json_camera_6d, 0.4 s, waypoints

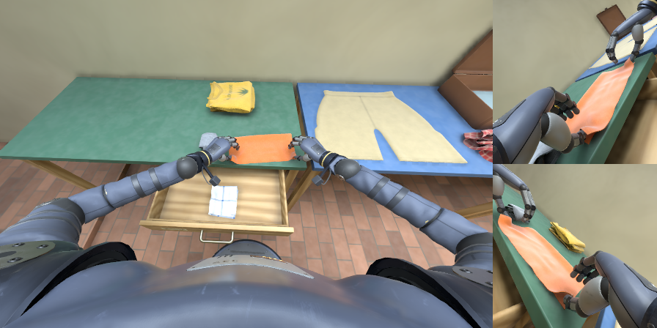R 203 -52 698, -31 6 95, -48 -87 -10, 33, tips 15 23 124, 21 71 125, 4 71 125, -13 72 122, -28 74 109. L -57 -49 695, 36 9 93, -54 83 13, 32, tips 15 -24 124, 21 -70 125, 4 -70 125, -13 -71 121, -28 -73 110. Base. Head 3 58. Camera 1400, 0 -53 -85
{"right": {"position": [0.203, -0.052, 0.698], "rotation": [-0.824, 0.482, -0.299, -0.476, -0.874, -0.099], "gripper": 0.033, "thumb": [0.015, 0.023, 0.124], "index": [0.021, 0.071, 0.125], "middle": [0.004, 0.071, 0.125], "ring": [-0.013, 0.072, 0.122], "little": [-0.028, 0.074, 0.109]}, "left": {"position": [-0.057, -0.049, 0.695], "rotation": [0.757, 0.553, -0.348, -0.543, 0.829, 0.134], "gripper": 0.032, "thumb": [0.015, -0.024, 0.124], "index": [0.021, -0.070, 0.125], "middle": [0.004, -0.070, 0.125], "ring": [-0.013, -0.071, 0.121], "little": [-0.028, -0.073, 0.110]}, "base": [0.000, 0.000, 0.000], "head": [0.052, 1.014]}

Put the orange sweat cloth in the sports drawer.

{"right": {"position": [0.203, -0.052, 0.698], "rotation": [-0.822, 0.483, -0.301, -0.475, -0.874, -0.103], "gripper": 0.040, "thumb": [0.015, 0.019, 0.124], "index": [0.021, 0.074, 0.125], "middle": [0.004, 0.074, 0.125], "ring": [-0.013, 0.075, 0.122], "little": [-0.028, 0.077, 0.109]}, "left": {"position": [-0.057, -0.049, 0.695], "rotation": [0.756, 0.553, -0.350, -0.544, 0.828, 0.134], "gripper": 0.040, "thumb": [0.015, -0.019, 0.124], "index": [0.021, -0.075, 0.125], "middle": [0.004, -0.074, 0.125], "ring": [-0.013, -0.075, 0.121], "little": [-0.028, -0.077, 0.110]}, "base": [0.000, 0.000, 0.000], "head": [0.049, 1.014]}
